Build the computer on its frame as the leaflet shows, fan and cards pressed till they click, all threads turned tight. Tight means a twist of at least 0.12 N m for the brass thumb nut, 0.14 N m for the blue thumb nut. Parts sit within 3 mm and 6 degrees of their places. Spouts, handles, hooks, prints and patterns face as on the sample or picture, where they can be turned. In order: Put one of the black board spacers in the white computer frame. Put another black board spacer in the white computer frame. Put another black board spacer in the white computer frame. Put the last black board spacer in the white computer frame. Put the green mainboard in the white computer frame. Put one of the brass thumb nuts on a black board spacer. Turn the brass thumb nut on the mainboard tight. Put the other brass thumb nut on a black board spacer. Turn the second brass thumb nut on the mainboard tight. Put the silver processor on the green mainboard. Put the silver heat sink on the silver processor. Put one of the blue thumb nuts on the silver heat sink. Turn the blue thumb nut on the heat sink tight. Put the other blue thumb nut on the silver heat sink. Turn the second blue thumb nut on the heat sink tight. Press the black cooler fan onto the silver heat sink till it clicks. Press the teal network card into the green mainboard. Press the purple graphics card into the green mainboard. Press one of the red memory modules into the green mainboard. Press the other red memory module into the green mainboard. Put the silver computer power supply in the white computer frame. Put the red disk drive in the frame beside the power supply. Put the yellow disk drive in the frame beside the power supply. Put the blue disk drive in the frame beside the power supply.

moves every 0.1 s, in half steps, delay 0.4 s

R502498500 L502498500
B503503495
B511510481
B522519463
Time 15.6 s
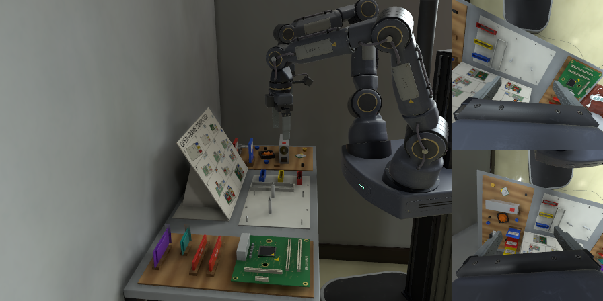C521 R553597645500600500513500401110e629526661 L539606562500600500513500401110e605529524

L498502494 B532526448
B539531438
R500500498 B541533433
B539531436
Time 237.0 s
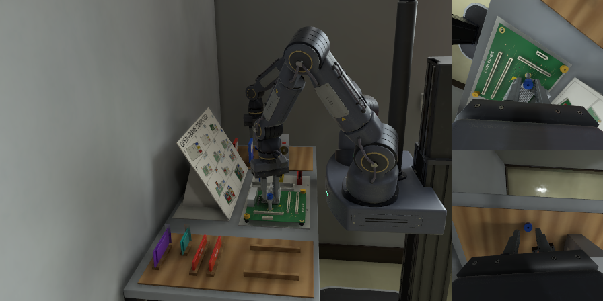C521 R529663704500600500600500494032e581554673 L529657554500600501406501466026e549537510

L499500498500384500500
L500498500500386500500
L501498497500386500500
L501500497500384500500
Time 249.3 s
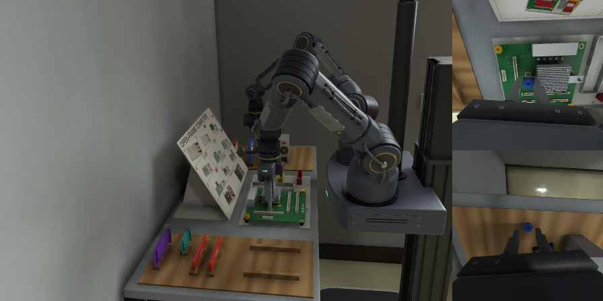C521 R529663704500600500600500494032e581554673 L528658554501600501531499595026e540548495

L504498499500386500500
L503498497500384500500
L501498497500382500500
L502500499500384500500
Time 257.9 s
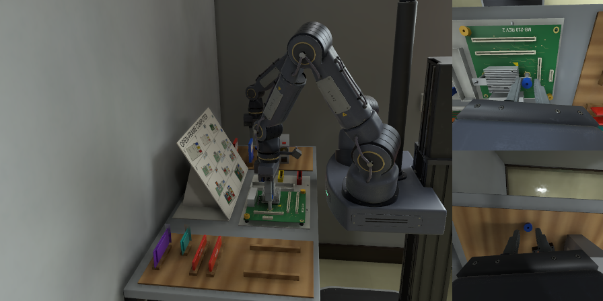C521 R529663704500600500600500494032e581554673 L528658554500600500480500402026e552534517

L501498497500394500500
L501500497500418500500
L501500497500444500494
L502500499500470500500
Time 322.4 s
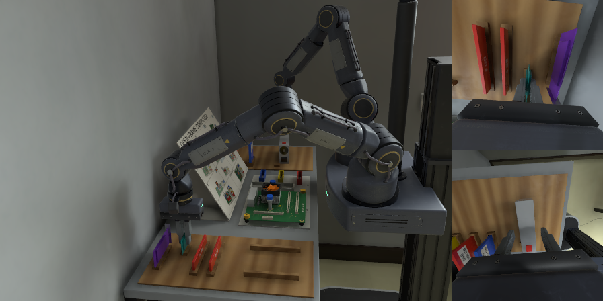C521 R558645678500600500599500484056e597528644 L464664505500600500402500519009e529567485

L551460525500464500500
L567466536500452500500
L580476543500442500500
L590484548500436500500e542448513
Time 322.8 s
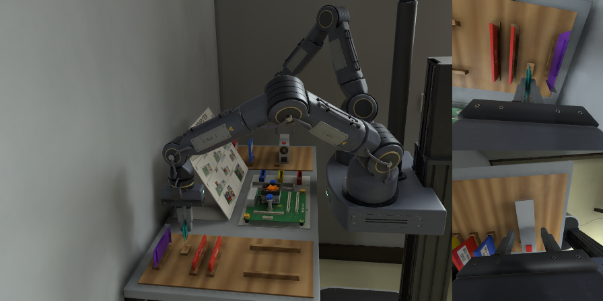C521 R558645677500600500599500484056e597528644 L466654507500600500401500512009e533561486

L592490549501434497500e541454516
L592490549501434497500e541456522
L591490550500434500500e542458524
L593490551500432500500e542460526
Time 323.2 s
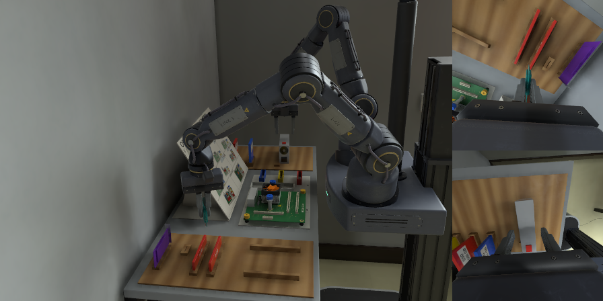C521 R558645678500600500599500484056e597528644 L480648514499600500403499477009e541550488

L592492549500432500500
L590492548501434497500
L582496544501438497500
L572502539500446500500
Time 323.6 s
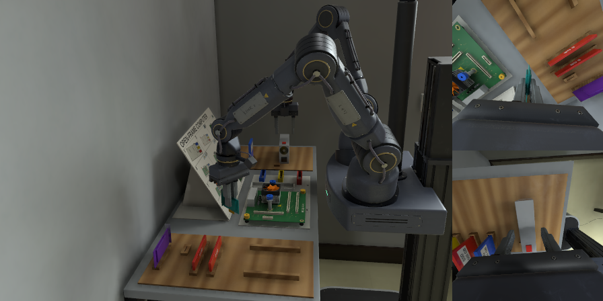C521 R558645678500600500599500484056e597528644 L500646525500600500425499434009e551540492

L556510530500458500500
L541518522500470500500
L525530511502482499500
L515538506
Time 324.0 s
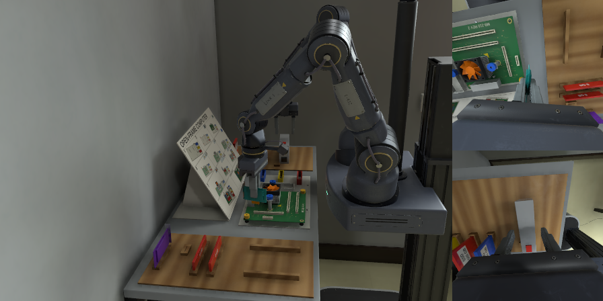C521 R558645678500600500599500484056e597528644 L517645535500600500462500408009e559533497

L507538502500496500500
L502530499
L502518499500500500500
L502510499
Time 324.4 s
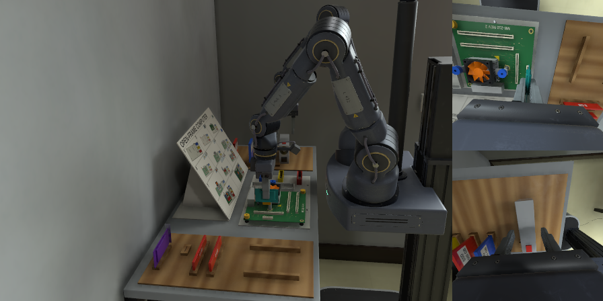C521 R558646678500600500599500484056e597528644 L525650539500600500480500402009e560532501

hold
hold
hold
hold
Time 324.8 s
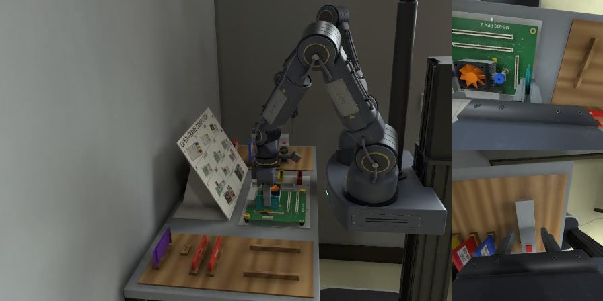C521 R558646678500600500599500484056e597528644 L525656539500600500481500402009e555534504

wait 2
L499506498
L499514498
L499518498
L502518499
L502518499
L503520501
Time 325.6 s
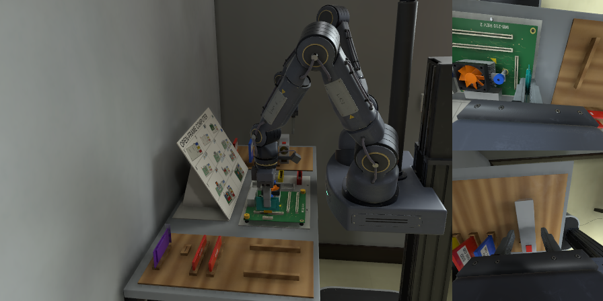C521 R558645678500600500599500484056e597528644 L525657539500600500481500402009e554534504

L502522499
L502528499
L502530499
L502530499
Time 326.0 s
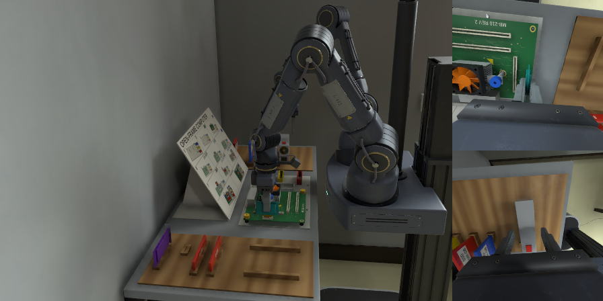C521 R558645678500600500599500484056e597528644 L525660539500600500481500402009e551536506

hold
hold
L502514499
L502506499
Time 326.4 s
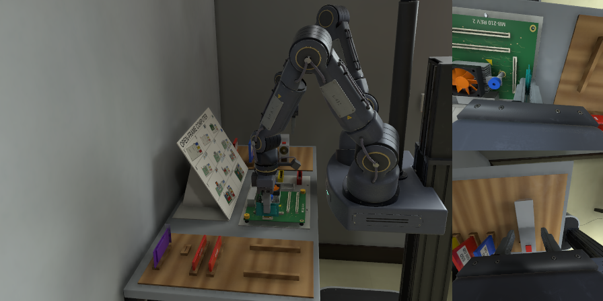C521 R558646678500600500599500484056e597528644 L525662539500600500481500402009e550536507

L502500499
L502498499
L503496501
hold
hold
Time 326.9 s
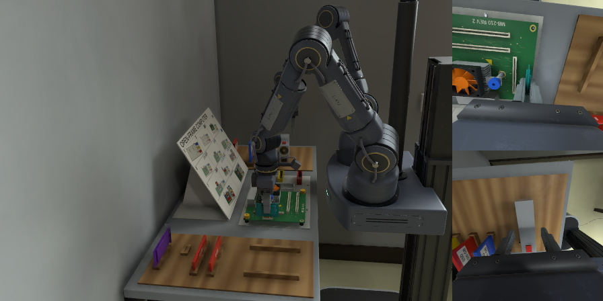C521 R558646678500600500599500484056e597528644 L525662539500600500481500402009e550536507

L503498501500500500510
L503498501500500500509
hold
L502500499
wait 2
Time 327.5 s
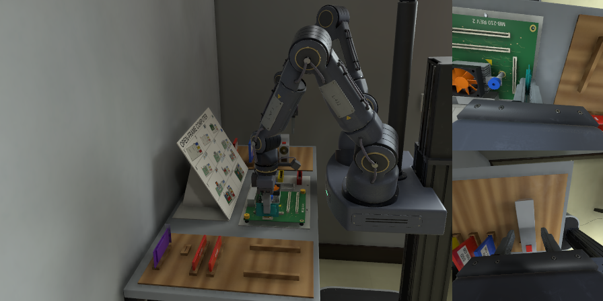C521 R558645678500600500599500484056e597528644 L525662539500600500481500402009e550536507

hold
hold
hold
hold
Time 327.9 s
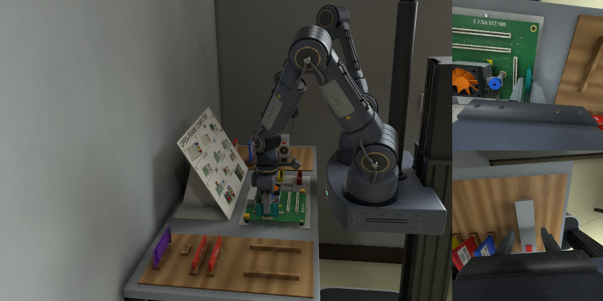C521 R558645678500600500599500484056e597528644 L525662539500600500481500402018e550536507

L501500497
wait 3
L502488499
L502474499
L499456498
L499444496500502500500
L489442493500508500500
L478448486500514500506
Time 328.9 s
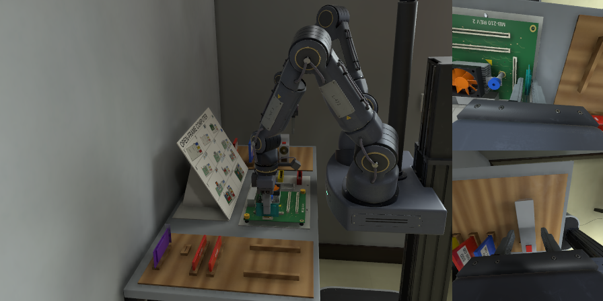C521 R558646678500600500599500484056e597528644 L525661539500600500481500402018e551536507

L461458477500524500500
L443464469502534499500
L422474457500546500500
L409484450500554500500
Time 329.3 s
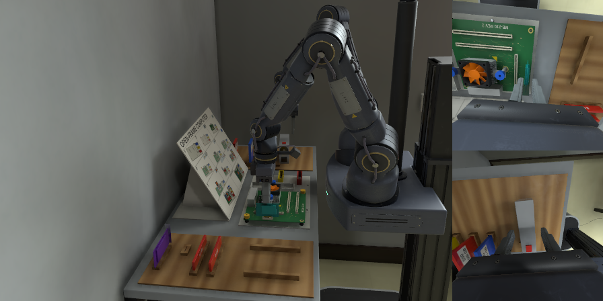C521 R558645678500600500599500484056e597528644 L524651538500600500479500402018e558532502

L404492448500556500500
L404494446500558500500
L404496446501560502500
L402496447501560502500e451548474
